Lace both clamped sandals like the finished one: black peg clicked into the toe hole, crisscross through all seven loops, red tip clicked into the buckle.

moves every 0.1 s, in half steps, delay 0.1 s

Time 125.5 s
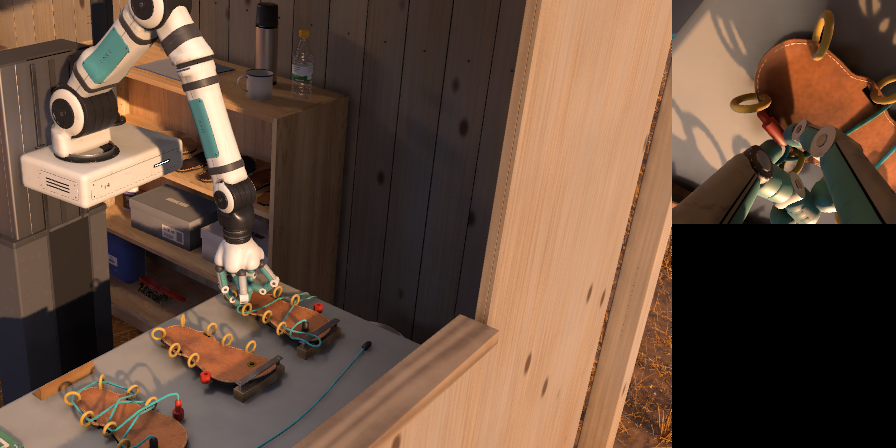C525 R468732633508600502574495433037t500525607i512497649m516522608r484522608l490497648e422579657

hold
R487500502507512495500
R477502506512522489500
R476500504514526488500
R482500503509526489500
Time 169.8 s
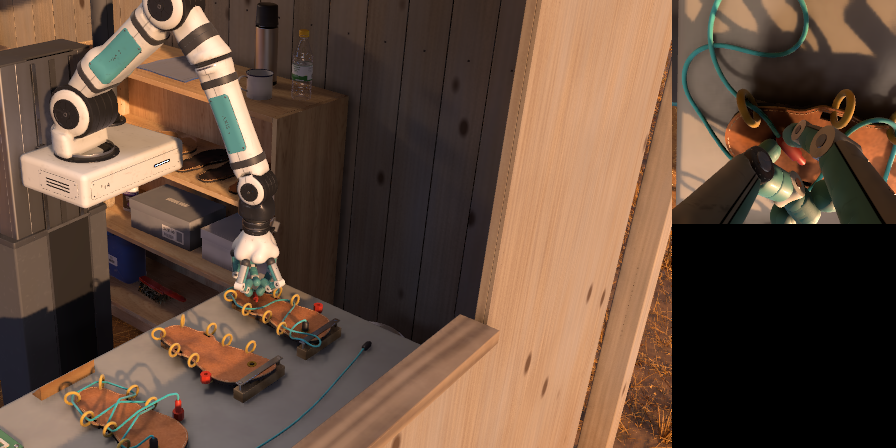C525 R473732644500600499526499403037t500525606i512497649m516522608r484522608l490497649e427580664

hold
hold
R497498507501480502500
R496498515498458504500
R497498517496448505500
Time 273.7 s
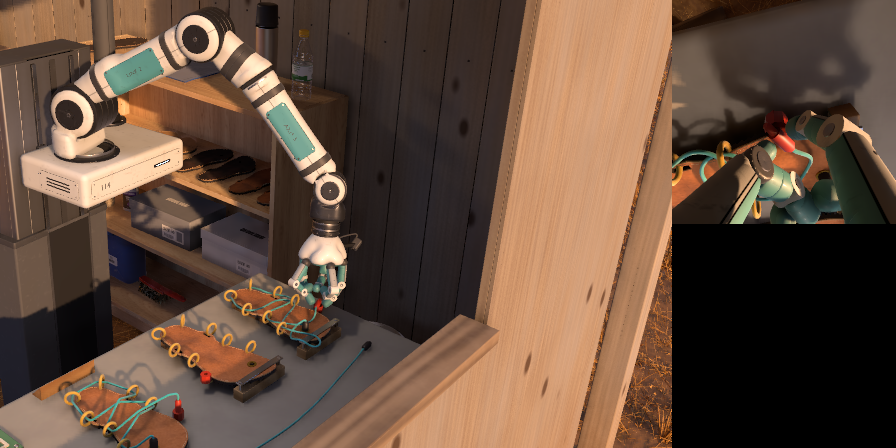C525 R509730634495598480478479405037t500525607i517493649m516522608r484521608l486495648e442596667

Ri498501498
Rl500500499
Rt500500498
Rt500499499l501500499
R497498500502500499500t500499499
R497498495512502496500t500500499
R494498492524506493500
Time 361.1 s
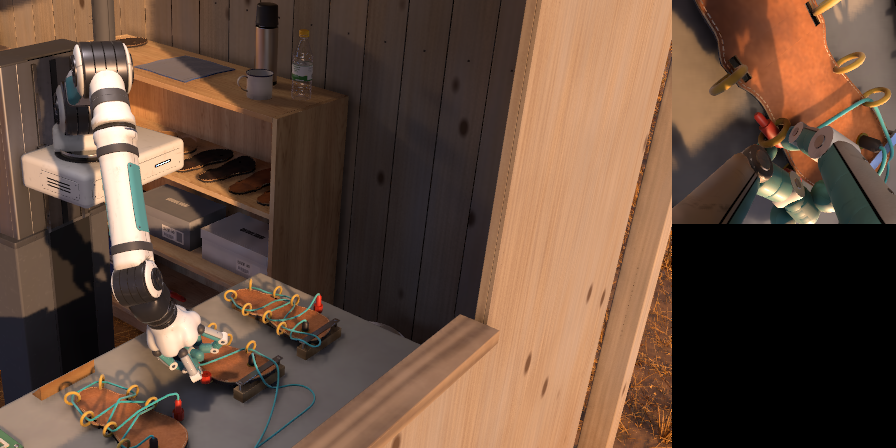C525 R451733575534587537581493442037t500525607i508497647m516522608r484522608l486496651e403604616

Rt500500499
Rt500500498l497497500
Rt500500498i503498500l497498500
R500498503i503496500l496499500
Ri502495500
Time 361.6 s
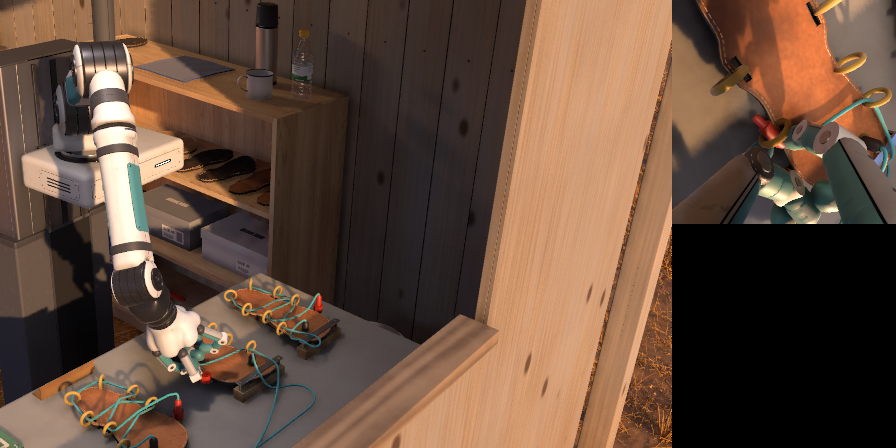C525 R451733575534587537581493442037t500525606i511498646m516522608r484522608l483494651e403604616

Rt500500501i504494501l496499500
Rt500500502i506493503l498500500
Rt500500502l500500499
Rt500500503l502501499
Rt500500502l502501498
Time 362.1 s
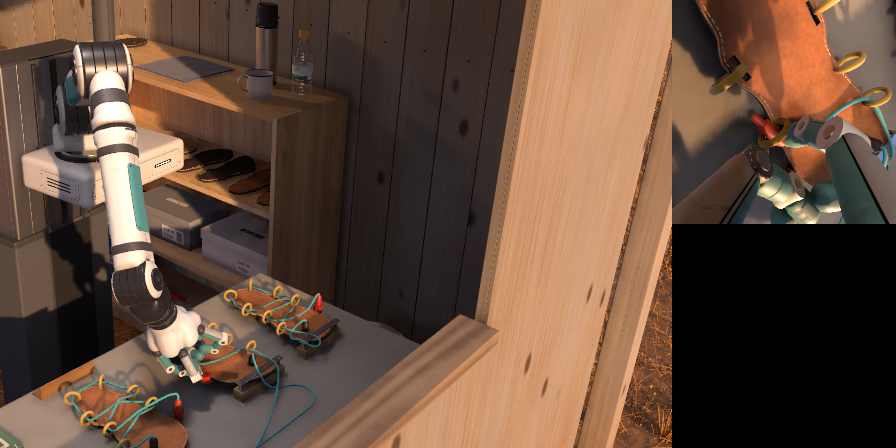C525 R452733575534587537581493442037t500525607i513495646m516522608r484522608l480494650e403604616

Rt500500499i503495502l502501498
R498496504503500500500i502495502l502501498
R493486497510504503500i501496502l503501498
R489478491513506505500
R479480498512504499500i501497501
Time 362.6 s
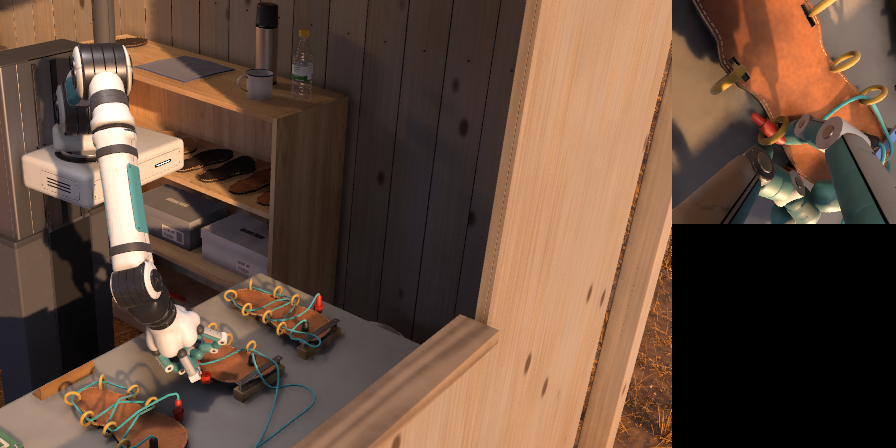C525 R451731574533585541580498440037t500525607i515494648m516522608r484522608l484495647e402605615

R471488508506498488500i500499501
R469500515501484484500t500500501i499501500
R476508514498472487500t500500502i500503499
R490518514499478491500t500500502i501502499
R505520514
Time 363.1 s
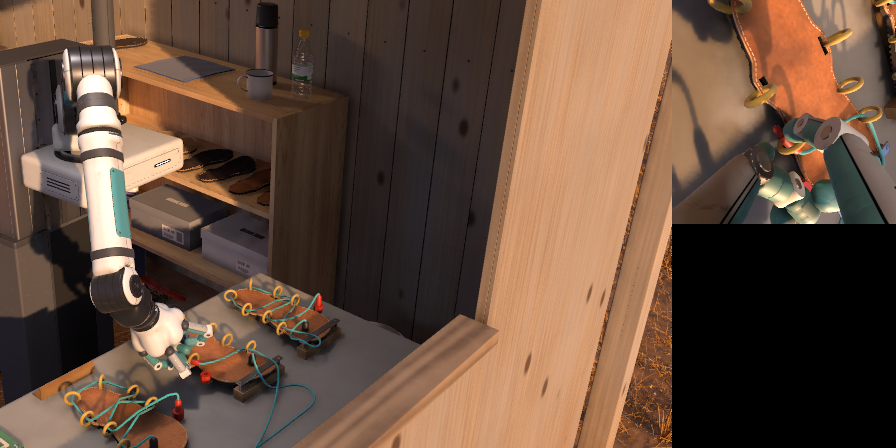C525 R445732577536581547587491451037t500525608i515495647m516522608r484522608l485495647e399606613

R508518514t500500499i501500499
R505510511t500499499
R502504506
R500500503t500500499
hold
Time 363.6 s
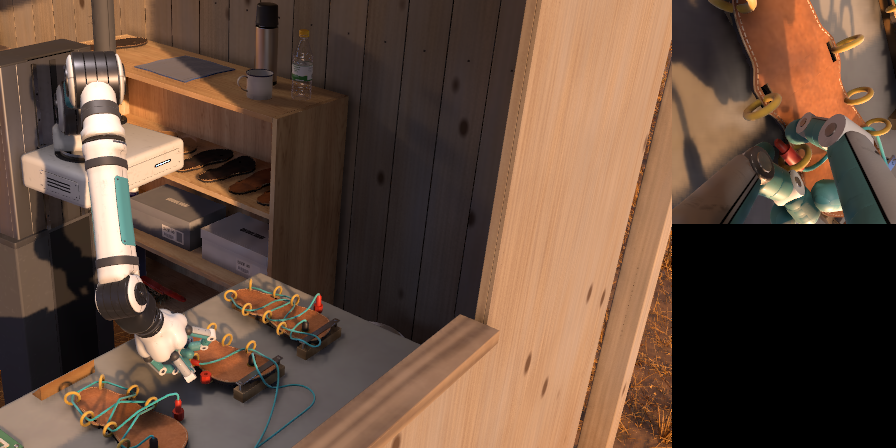C525 R446735579535580548587490452037t500525607i515495646m516522608r484522608l485495647e400608612

Rt500500501
Ri497502500l504501500
Rt500500502
Rt500500502i497501500
Ri496501500l504501500
Rt500500499
Ri496501500l504501500
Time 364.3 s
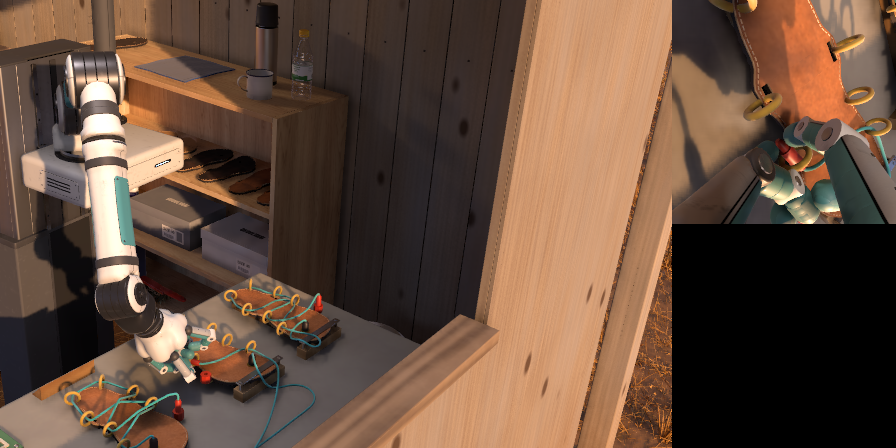C525 R446735579535580548587490451037t500525608i512496647m516522608r484522608l488496647e400608612

hold
Rt500500499i496501499l504501499
Ri496501499l506502498
Rt500500501l507502496
Ri496501499
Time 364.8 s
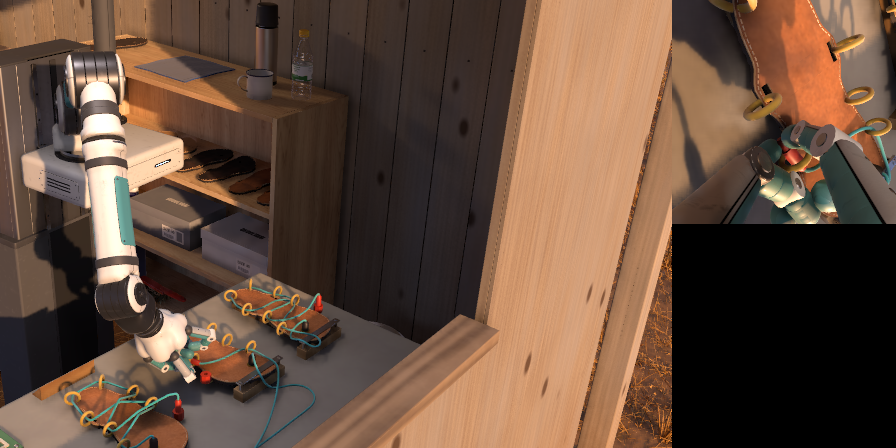C525 R446735579535580548587490451037t500525607i510497648m516522608r484522608l491497648e400608612

Rt500500502i494501498l505501497
Ri492501496l505500497
hold
R500498503498502504500
R498496504498510514500
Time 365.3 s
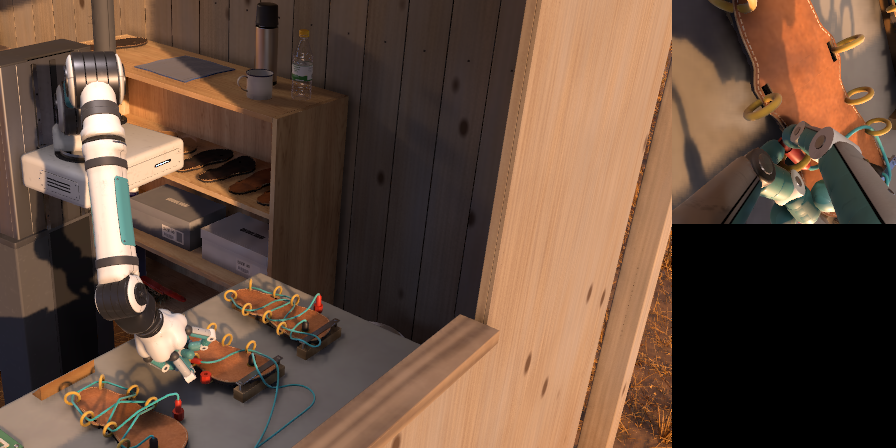C525 R446735579535580548587490451037t500526608i510497648m516522608r484522608l492498647e400608612

R497494507496514522500
R497494507497514527500
R497494507498514528500
R496494505498514528500
R496494505494508526500
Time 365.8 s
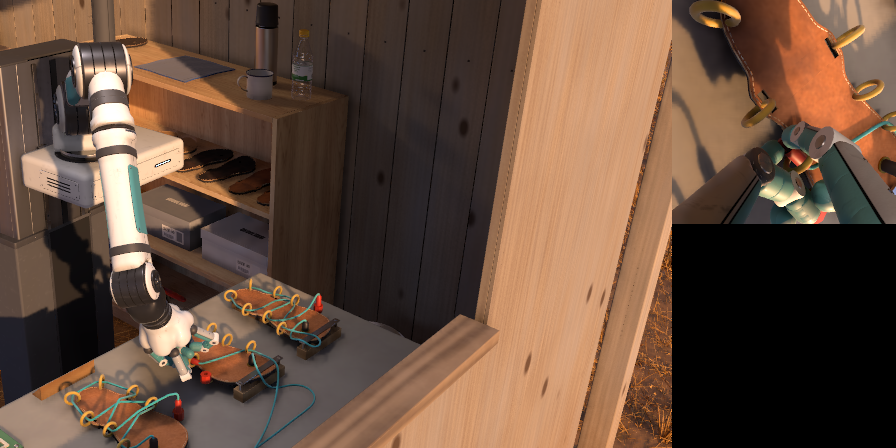C525 R445734580524587542581506442037t500526608i510497648m516522608r484521608l492498647e403604616

R495494503492492523500
R497492502491480521500
R498492501488474521500
R498492501485472518500
R497494500486470515500
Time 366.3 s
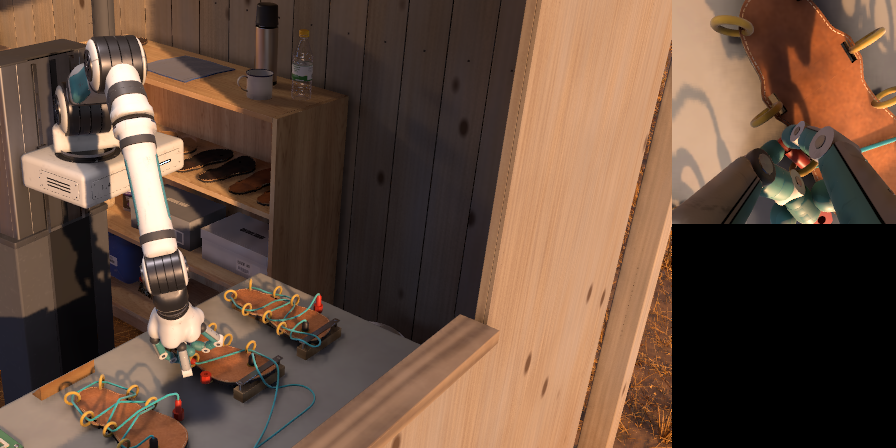C525 R444733580499594535584519450037t500526608i510497648m516522608r484522608l492498647e410601621

R496494501486470512500
R496494501485468510500
R496494501485468510500
R496494498489470515500
R495496496491472519500
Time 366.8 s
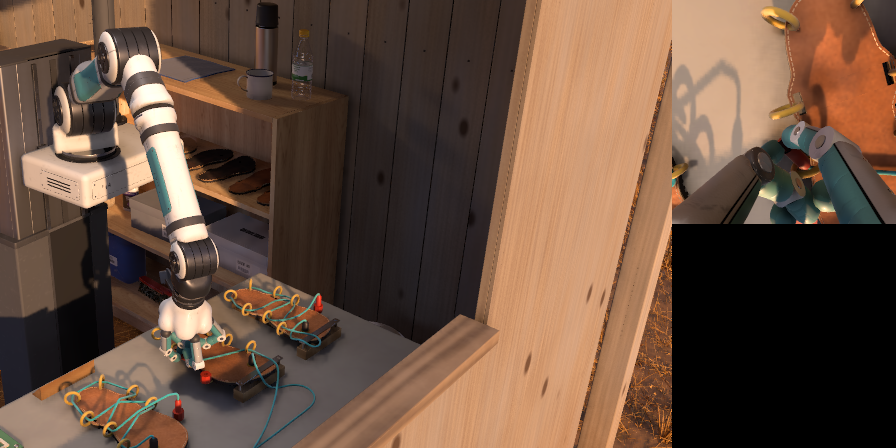C525 R443732579483596521593523470037t500526608i510497648m516522608r484521608l492498647e414598625

R495496496491472521500
R494494499489472520500
R493494500489470520500
R492494499489470520500
R492496499487470519500
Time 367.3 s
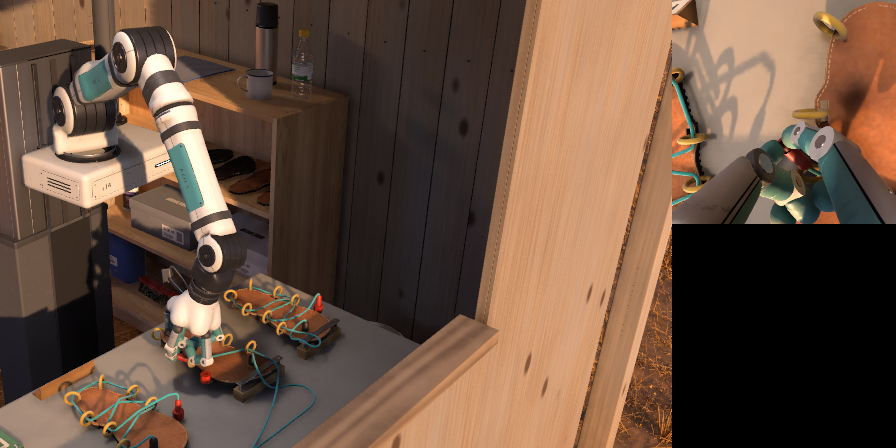C525 R441731577461592503592540495037t500526608i510497648m516522608r484522608l492498647e421599630

R492496499489474515500
hold
R498498501497496502500
R498498501
R498498501500500500500
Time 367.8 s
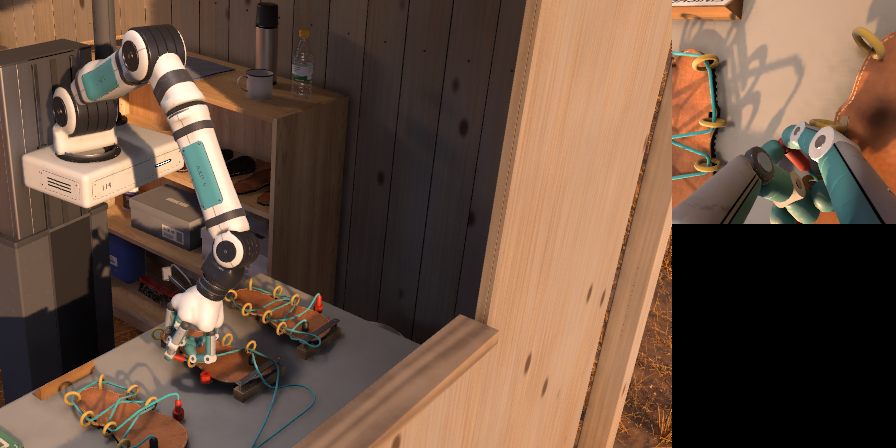C525 R440730577453588491588547505037t500526608i510497648m516522608r484521608l492498647e423599632

hold
R489490495500494500500
R477478484503484500500
R468470479503478500500
R467468477501478502500
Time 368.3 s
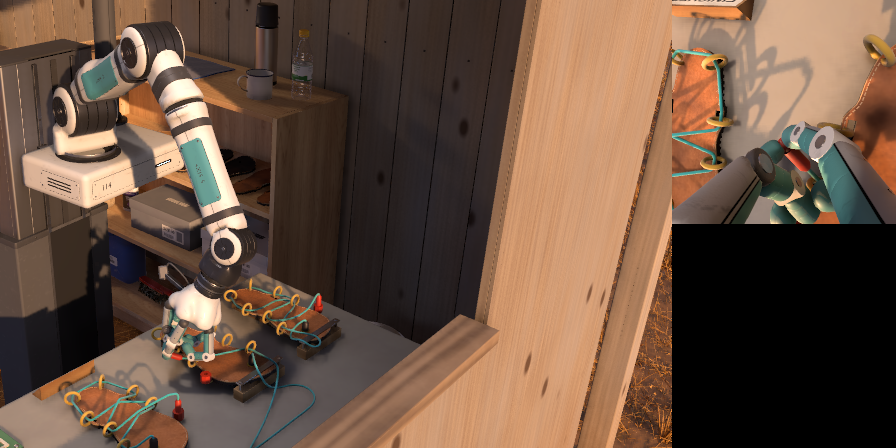C525 R437727574454588488587548512037t500526608i510497648m516522608r484521608l492498647e420595633

R469464477500478503500
R472462478501480504500
R474460477499482506500
R476458476497484510500
R477456474495486511500
